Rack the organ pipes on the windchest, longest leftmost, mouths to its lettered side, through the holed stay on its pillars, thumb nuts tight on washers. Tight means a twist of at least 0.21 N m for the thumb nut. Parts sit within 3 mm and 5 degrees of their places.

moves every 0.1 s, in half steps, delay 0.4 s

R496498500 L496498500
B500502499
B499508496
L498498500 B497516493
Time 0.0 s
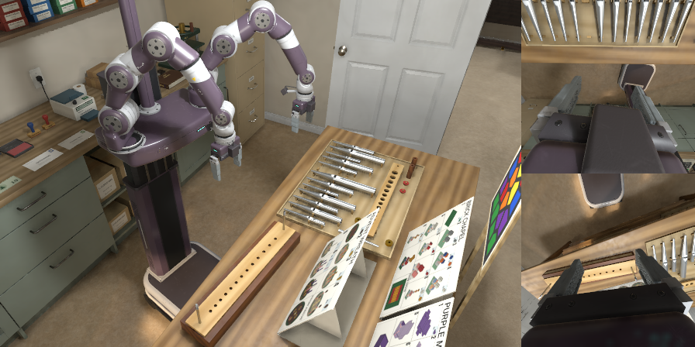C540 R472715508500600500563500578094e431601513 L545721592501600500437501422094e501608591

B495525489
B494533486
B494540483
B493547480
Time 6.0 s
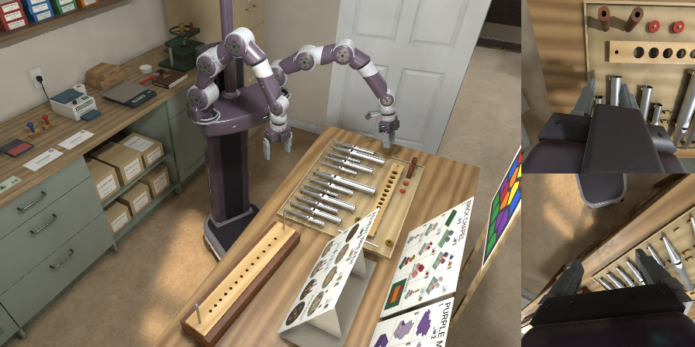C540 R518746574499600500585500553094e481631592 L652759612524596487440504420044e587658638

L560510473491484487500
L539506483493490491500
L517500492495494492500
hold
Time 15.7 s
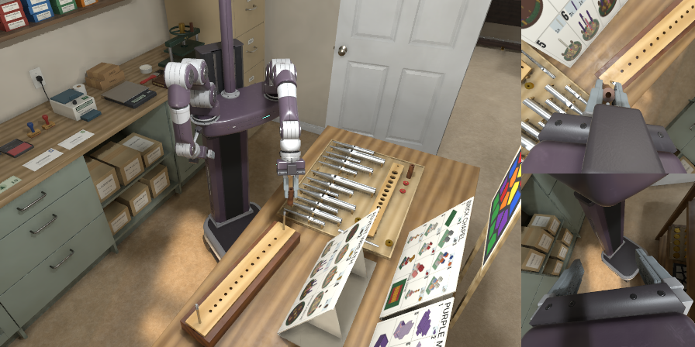C540 R436753585511568573599500485094e431646554 L525733493502589455400500497021e522664587

hold
hold
hold
L502498504
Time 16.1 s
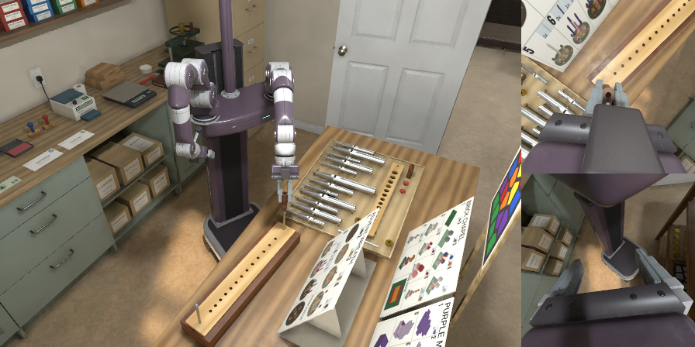C540 R436753586511568573599500485094e431646554 L522734492501589454400500499021e521667586

L505498506
hold
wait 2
L498506504
L498514504
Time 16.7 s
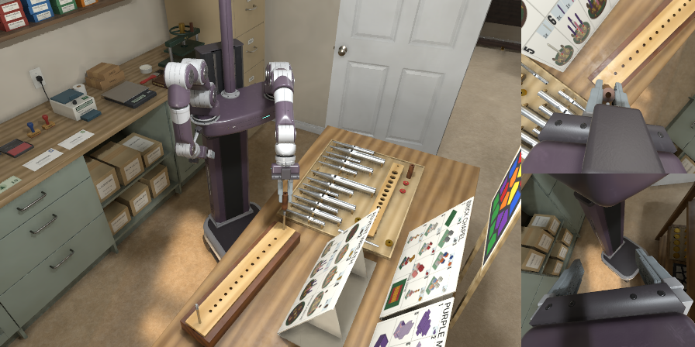C540 R436753586511568573599500485094e431646554 L522734492501589454400500499021e521667586

L500518504
L500514504
L500512504
L500508504
L500506504
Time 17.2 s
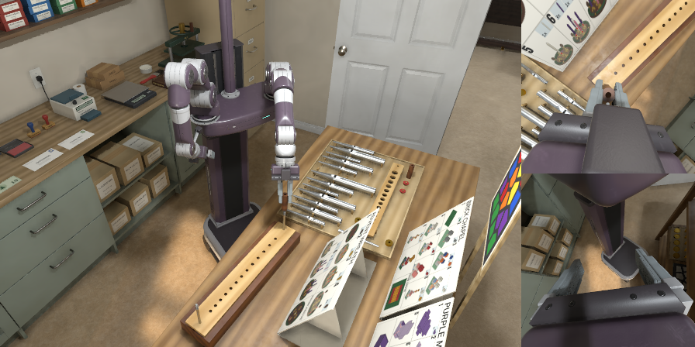C540 R436753586511568573599500485094e431646554 L522736492501589454400500499021e521667586

hold
hold
hold
hold
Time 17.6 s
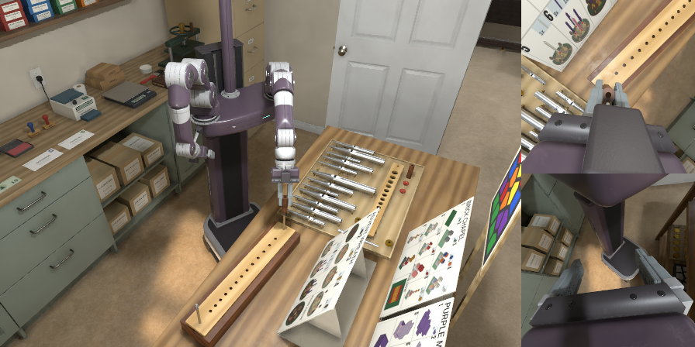C540 R436753586511568573599500485094e431646554 L522739492501589454400501499021e521669585

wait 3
L498512504
L500530504
L500546504
L500552504
L500554504
L500552504
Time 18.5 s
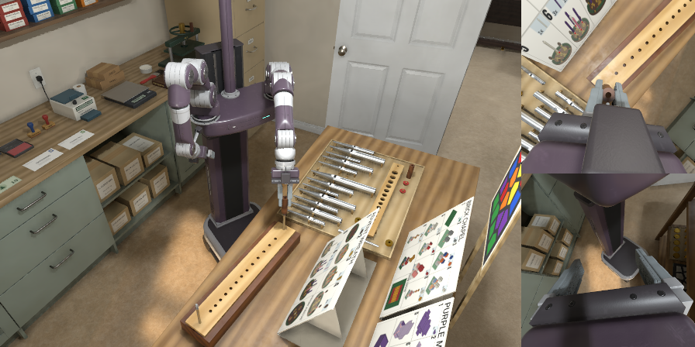C540 R436753586511568573599500485094e431646554 L522741492501589454400501499021e521670585

L500550504
L500546504
L498534504
L498524504498500500523
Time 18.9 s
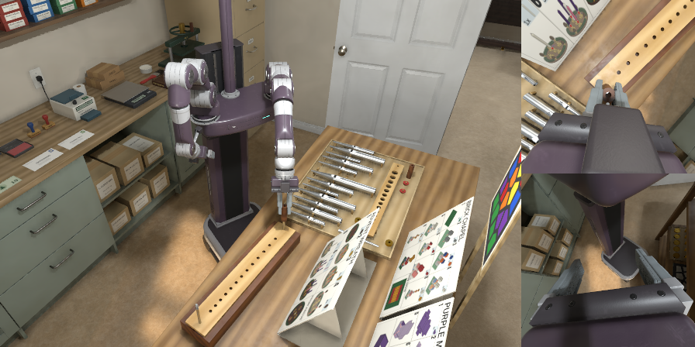C540 R436753586511568573599500485094e431646554 L522751492501589454400500499021e521675584

L498512504
hold
hold
hold
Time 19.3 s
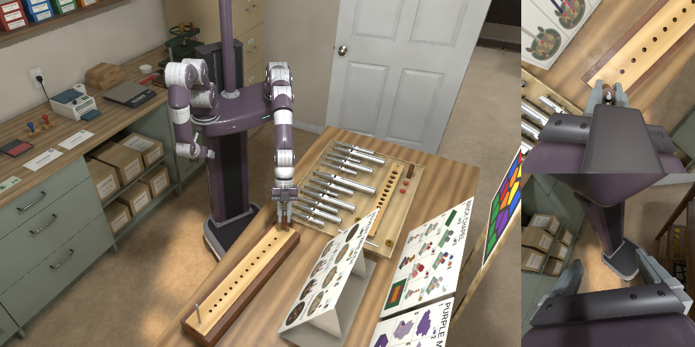C540 R436753586511568573599500485094e431646554 L522761492501589454400500499021e521683582

hold
hold
L502482504
L500462504
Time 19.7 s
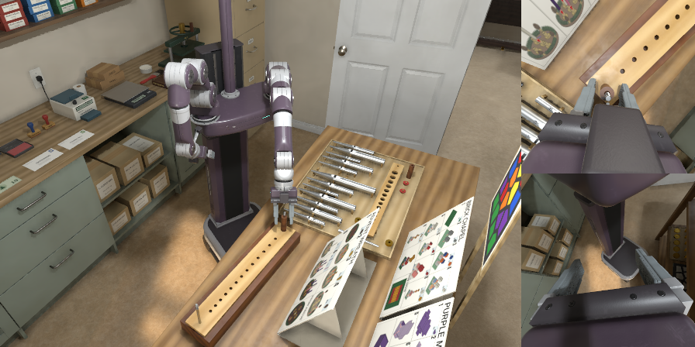C540 R436753586511568573599500485094e431646554 L522762492501589454400500499044e521683582

L500442504
L505432506
L523428516502496500500
L545432530502490500500
L568444544500486500500
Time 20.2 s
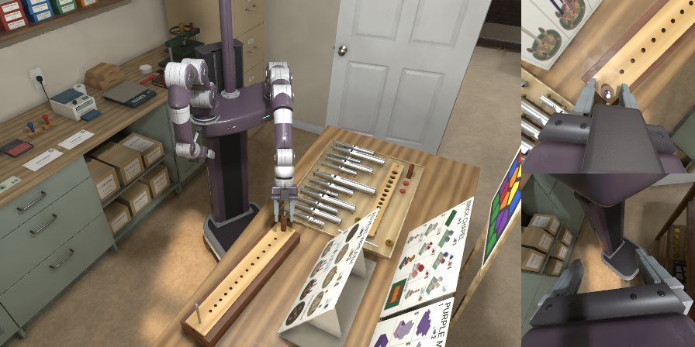C540 R436753586511568573599500485094e431646554 L522756492501588453400500499044e521678583

L583456553500482500500
L591466558502480500500
L594472560502480500500
L596476562500480500500
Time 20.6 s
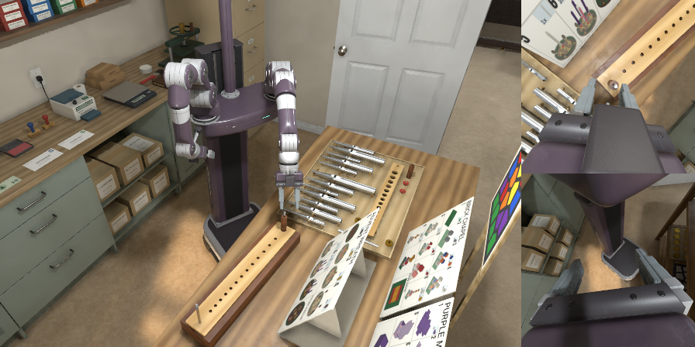C540 R436753586511568573599500485094e431646554 L530743497504588453400500493044e525664588

L596482562500480500500
L596486562502480500500
L598488562502480500500
L598492562502480500500
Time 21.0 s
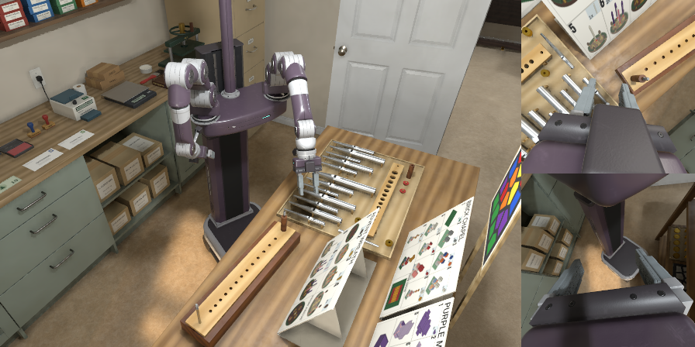C540 R436753586511568573599500485094e431646554 L549737508510588454402500479044e533652595

L598494564502480500500
L596498562500480498500
L596502564500480498500
L598504562500478500500
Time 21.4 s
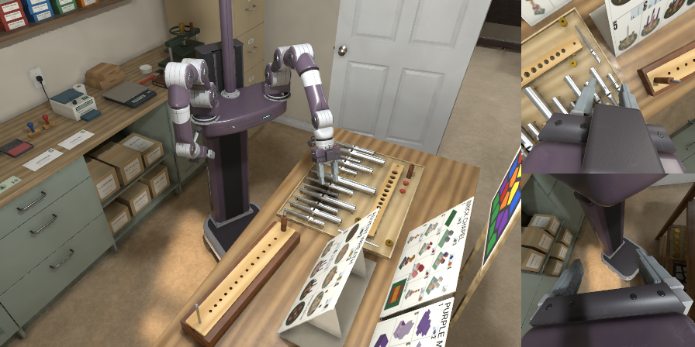C540 R436753586511568573599500485094e431646554 L569734521515589456406500466044e541647602

L598504562502478500500
L598508562502480500500
L596512562500480500500
L594516562500480498500
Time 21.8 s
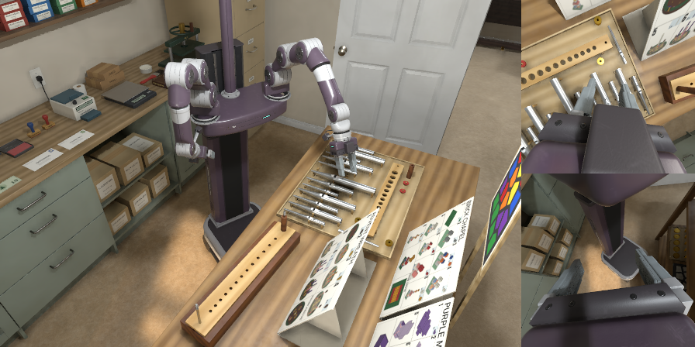C540 R436753586511568573599500485094e431646554 L587735532521588458411500455044e547645606

L594518562500480498500
L594520562500480498500
L592522560500480500500
L592526560502480500500
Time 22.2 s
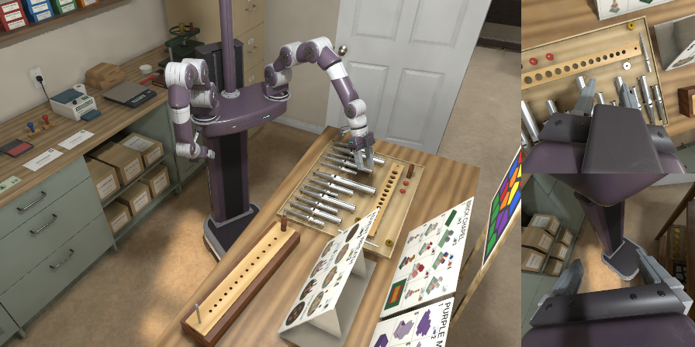C540 R436753586511568573599500485094e431646554 L607737544526589462419499442044e556646611

L592526560502480498500
L592530560500480498500
L589532559500480498500
L587536559500480498500
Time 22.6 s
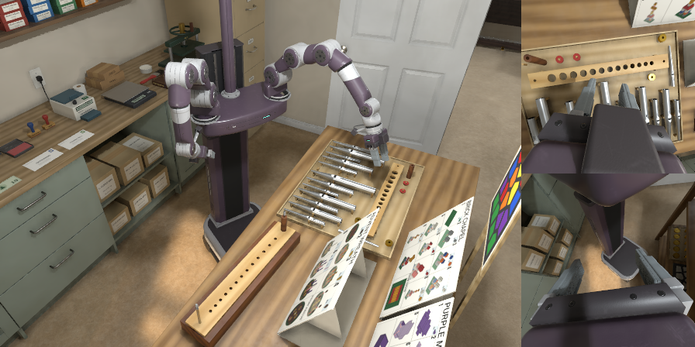C540 R436753586511568573599500485094e431646554 L626741556531589466427499431044e566650615

L587540557500482498500
L587544557500482498500
L583548555500482498500
L577546552500482498500
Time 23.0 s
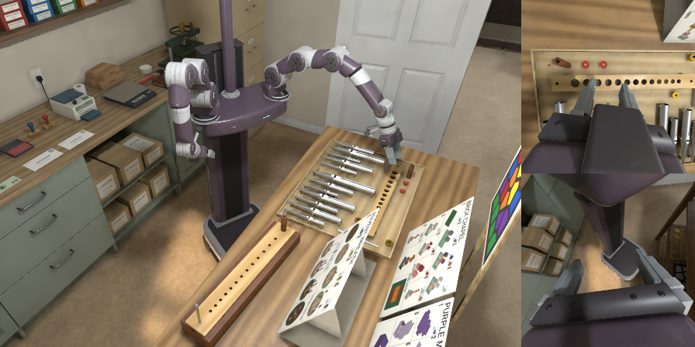C540 R436753586511568573599500485094e431646554 L645748568535589472438500422044e576658619

Re502500502 L568544546500484498500e537576515
L551534536500488498500
L534522523
L515510511500496498500
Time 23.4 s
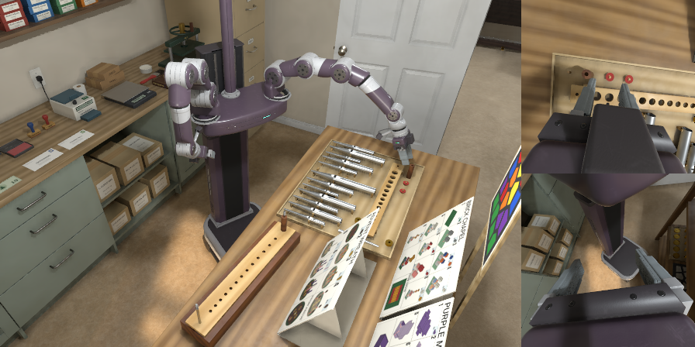C540 R436753586511568573599500485094e431646554 L665759581539589477450500414044e588676624

hold
hold
L498496500
hold
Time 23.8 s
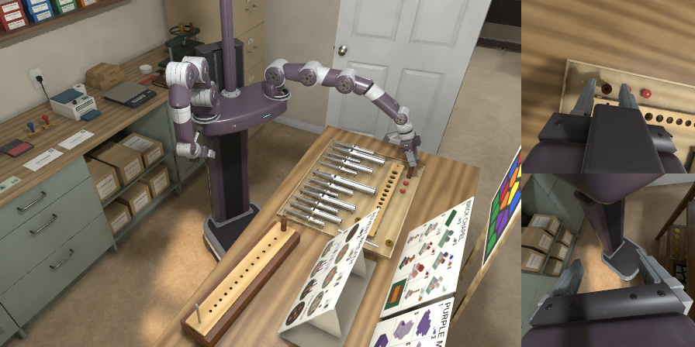C540 R436753586511568573599500485094e431646554 L673764586540589479454500411044e592685626

L498506500
L498520500
L498534500500500498500
L496542500
L498538500
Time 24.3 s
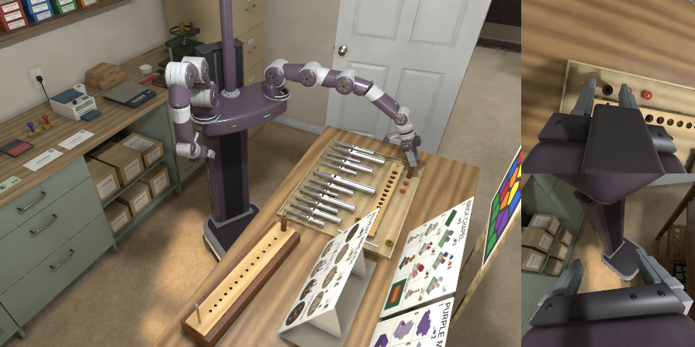C540 R436753586511568573599500485094e431646554 L673764586541589479455500411044e592687626

L498530502
L498518502
hold
hold
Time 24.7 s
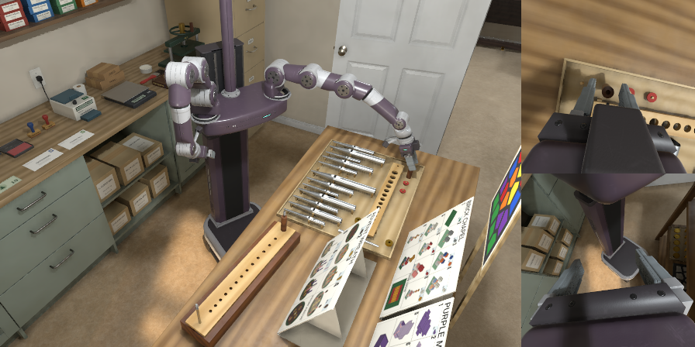C540 R436753586511568573599500485094e431646554 L673772586541589480455500411044e592694626

hold
hold
hold
hold
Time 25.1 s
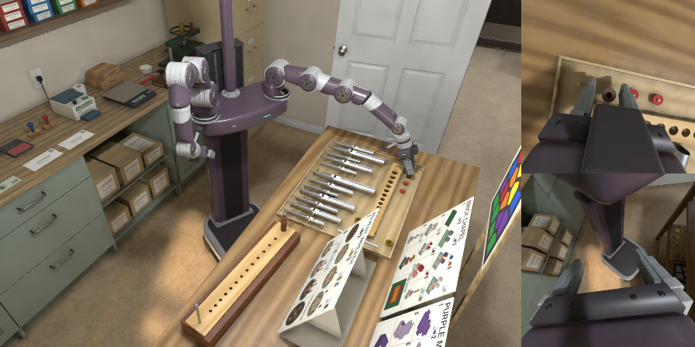C540 R436753586511568573599500485094e431646554 L673776586542589479455500411044e592697626

L496498500
hold
hold
L498496500
hold
L498498500500500500465
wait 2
L496498502
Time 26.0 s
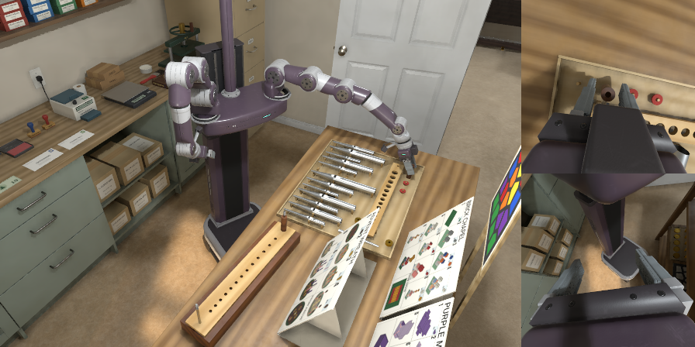C540 R436753586511568573599500485094e431646554 L673776586542589479455500411044e592697626

L496496502
L498482502
L496464500
L483444491500504500500
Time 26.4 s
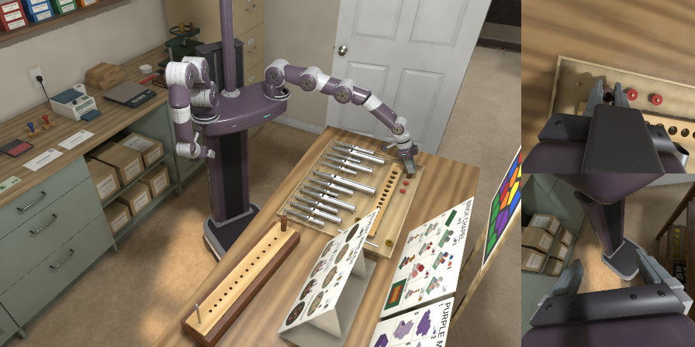C540 R436753586511568573599500485094e431646554 L673776586542589480455500411021e592697626

L464432483500506500500
L445428469500510502500
L430432458500514502500
L424434452500516502500
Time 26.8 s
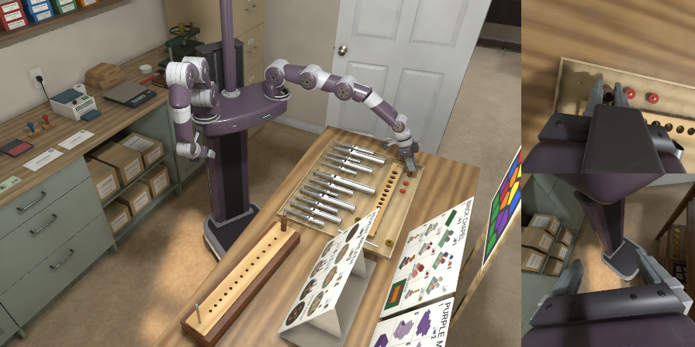C540 R436753586511568573599500485094e431646554 L672770585542588479454500411021e591689625

L422436453500516502500
L422436453500514502500
L422436453500514502500
L422436453500516502500
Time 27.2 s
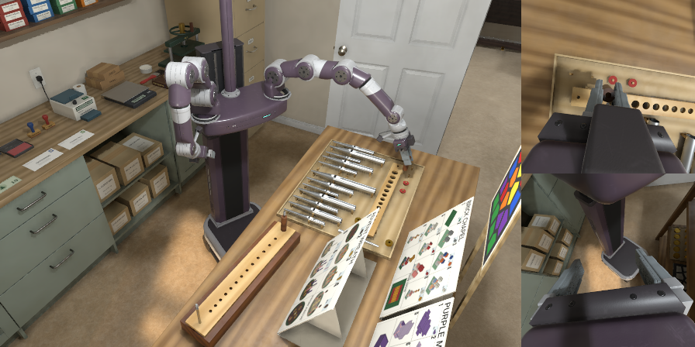C540 R436753586511568573599500485094e431646554 L659756577540588475447500415021e585669622

L424438454500516502500
L428440456500514500500
L434446460500514500500
L449460470500510502500
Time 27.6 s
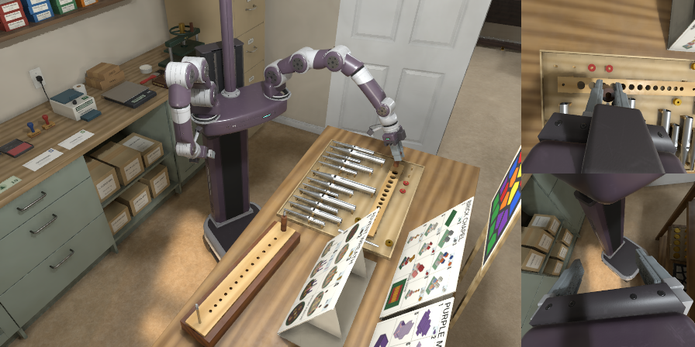C540 R436753586511568573599500485094e431646554 L643743567537588471439500421021e575655619

L466474481500506502500
L483486491
L496494496500502500500
L500498502
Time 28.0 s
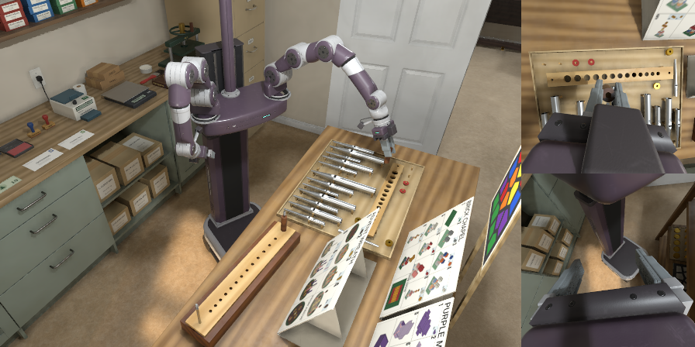C540 R436753586511568573599500485094e431646554 L630732559534588468432500427021e567646618

hold
hold
hold
hold
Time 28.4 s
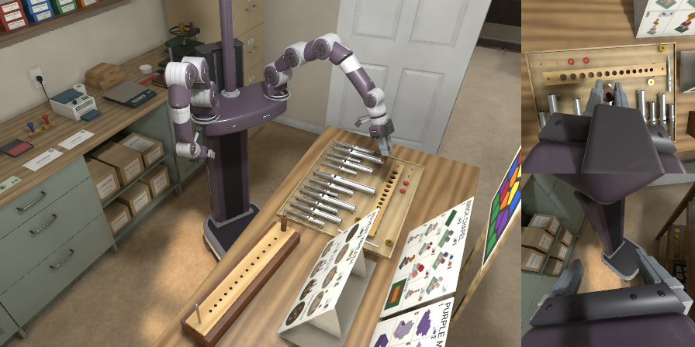C540 R436753586511568573599500485094e431646554 L628731557533589468431500428021e566645618

R502498502
hold
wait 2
B501500498
R498500502 B503500492
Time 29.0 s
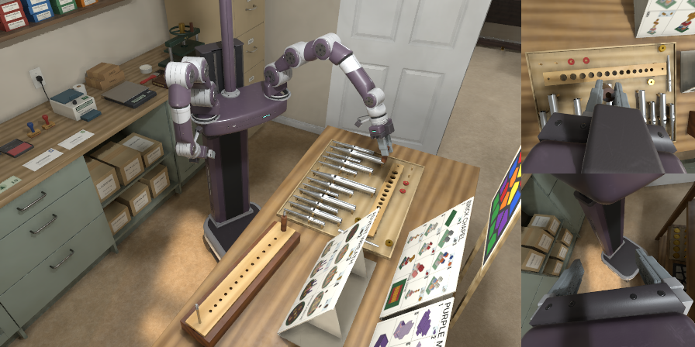C540 R436753586511568573599500485094e431646554 L628731557534589468431500428021e566645618

B506499482
B510498472
B513497463
L498498498 B516497455
B519496447
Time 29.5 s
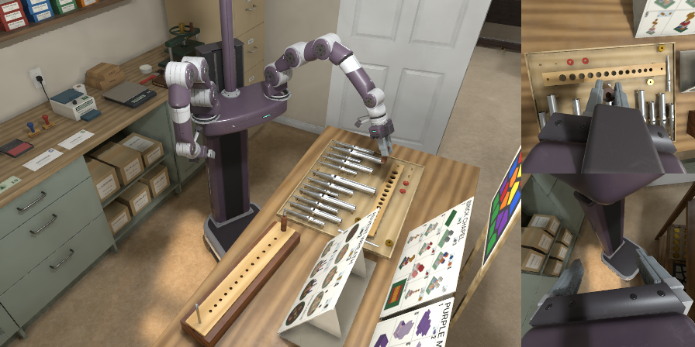C540 R436753586511568573599500484094e431646554 L627731556533589468430500429021e565645616

B522495439
B524494432
B525494427
B527494423
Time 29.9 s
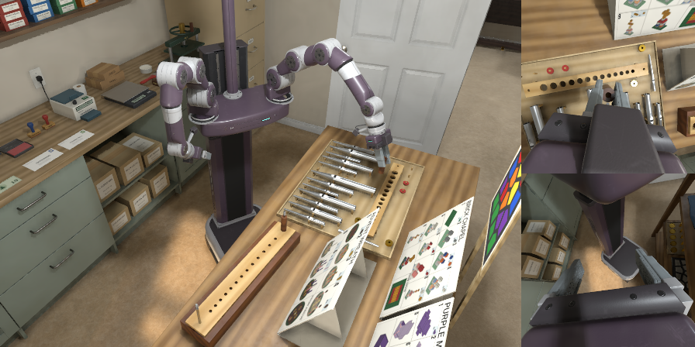C540 R430753585520568571596500473094e420646554 L617731532529589464422500437021e562645596

B528494419
B529493417
B530492415
B530493416
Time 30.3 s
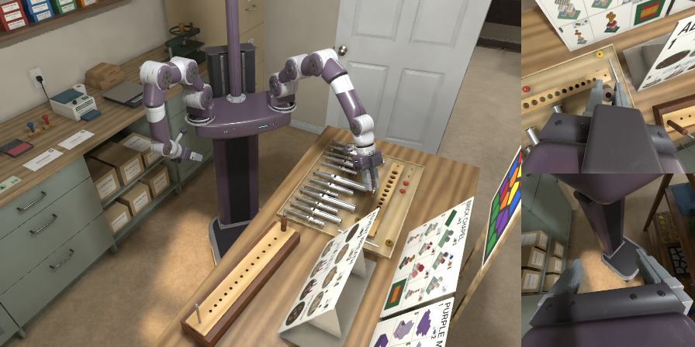C540 R421753584534568565589500454094e405646557 L594731495521589459411500454021e552645569

B529493416
B529493418
B528493422
B526494426
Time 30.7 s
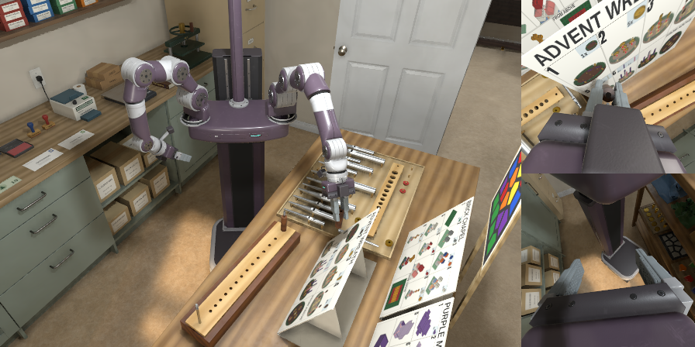C540 R411753586549568555575500434094e388646563 L557731458511589455403500477021e534645539

B524495431
B522495438
B519496445
B516496453
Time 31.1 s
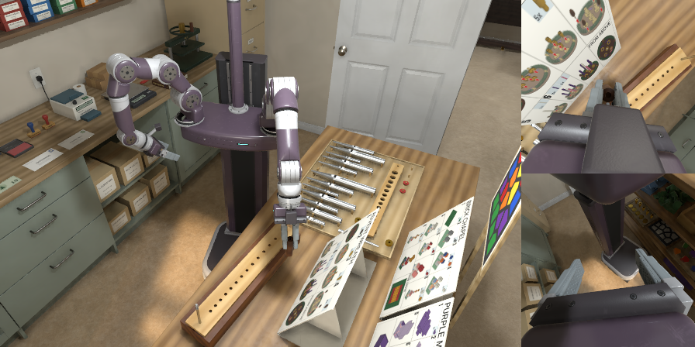C540 R401753590560568542558500418094e373646574 L513731432500589454400500500021e510645517

B514497461
B511498470
R502498502 B507499480
B504499489
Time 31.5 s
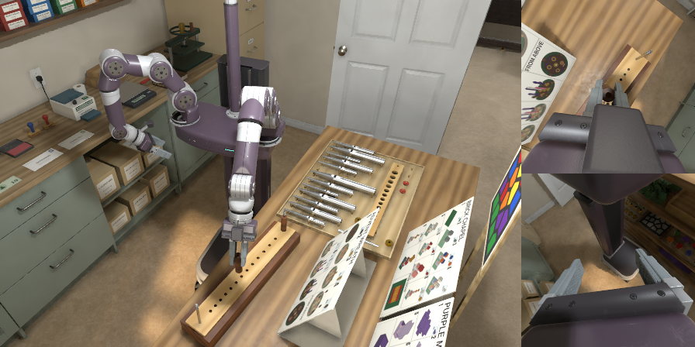C540 R394753595567568531542500409094e365646583 L477731419492589454402500518021e491645504

hold
hold
hold
hold
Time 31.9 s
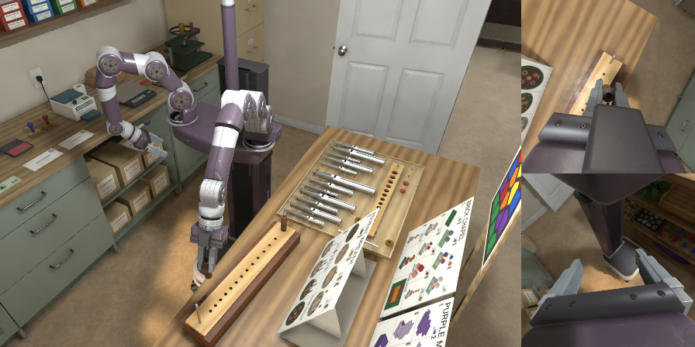C540 R392753598569568526535500406094e362646587 L460731416488589455403500526021e482645500

hold
L499484494
L496468482
L492458457
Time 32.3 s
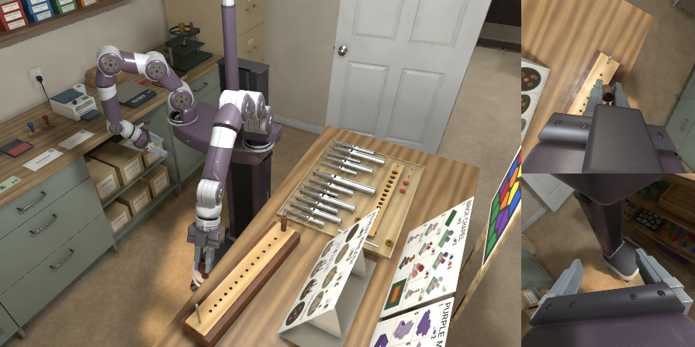C540 R392753598569568526535500406094e362646587 L460731416488589455403500526021e482645500

L486466433
L483506425
L486546435
L490554457
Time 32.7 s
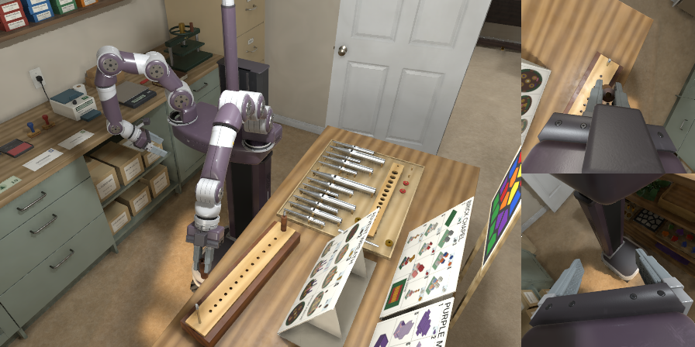C540 R392753598569568526535500406094e362646587 L459727413488589455403500526021e482646498

L496540476
L499518494
hold
hold
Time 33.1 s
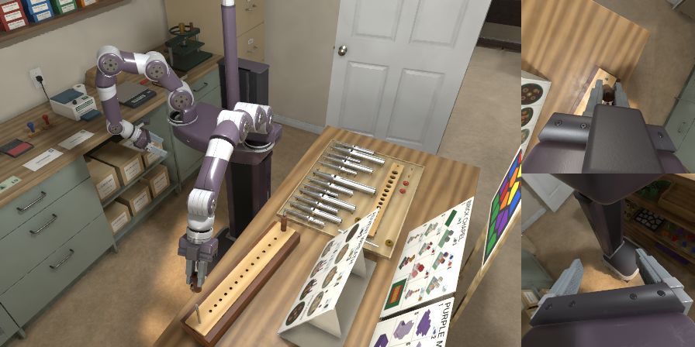C540 R392753598569568526535500406094e362646587 L456728400488589456403500526021e480659490

L500498502
L500500500
L498508500
L496516502
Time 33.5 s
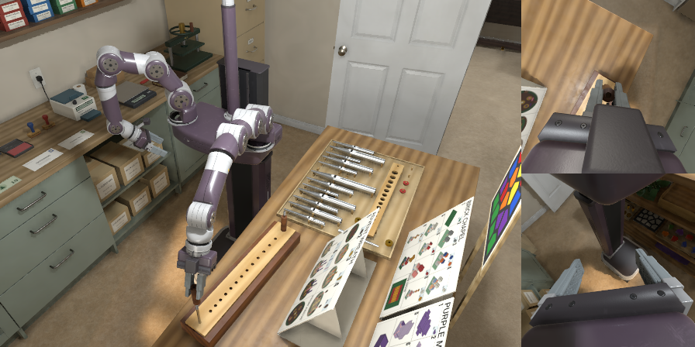C540 R392753598569568526535500406094e362646587 L455734397488589455403500526021e480665488

L498518502
L500516502
L500514502
L500510502
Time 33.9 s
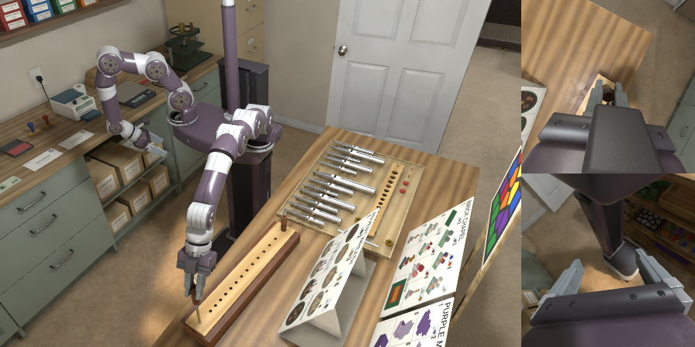C540 R392753598569568526535500406094e362646587 L455735397488589455403500526021e479667488

hold
hold
hold
L502498502500500500500
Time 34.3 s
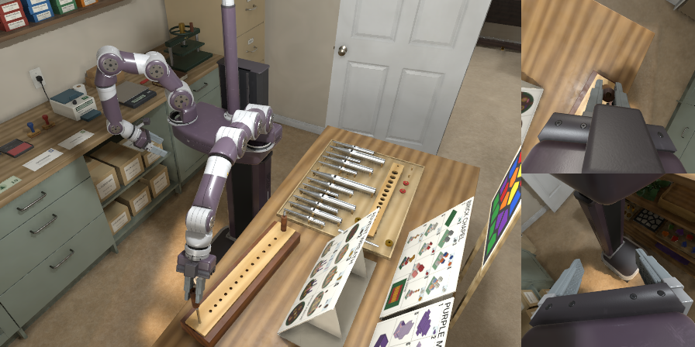C540 R392753598569568526535500406094e362646587 L455738397488589455403500526021e479668487

hold
hold
L502514502
L500530502
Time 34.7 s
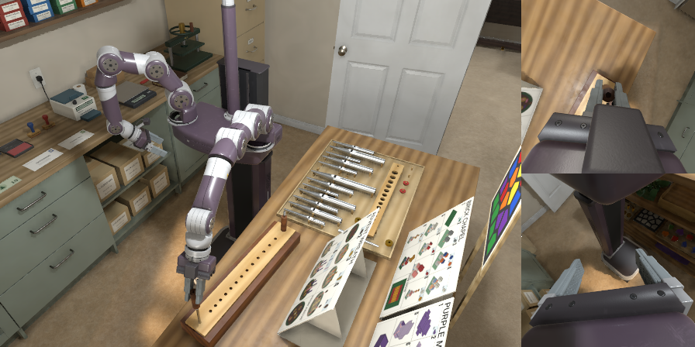C540 R392753598569568526535500406094e362646587 L455739397488589456403500526021e479669487

L500546502
L500550502
L502554502
L502552502
L502552502
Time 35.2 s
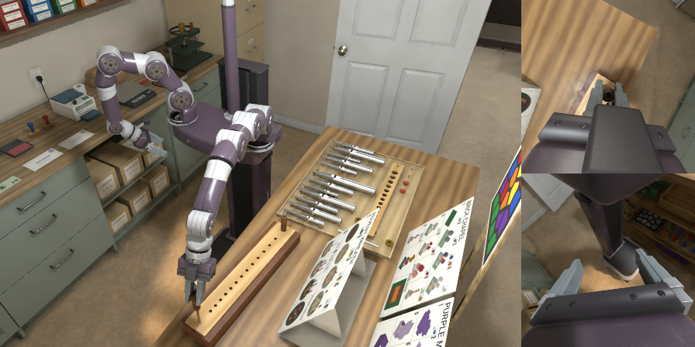C540 R392753598569568526535500406094e362646587 L454744397489589456403500526021e478672486

L500546502
L500536502
L500524502500500500523
L500512502
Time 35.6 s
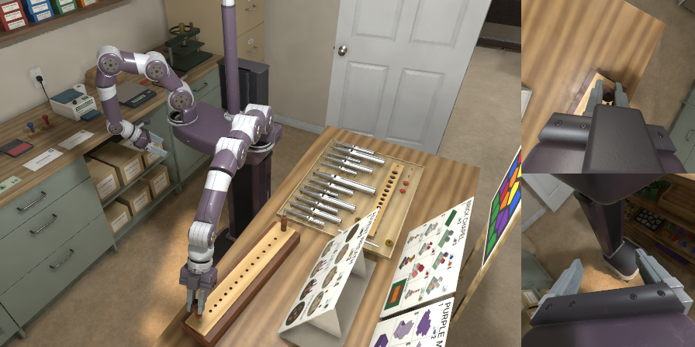C540 R392753598569568526535500406094e362646587 L455754397488589456403500526021e478678485

hold
hold
hold
hold
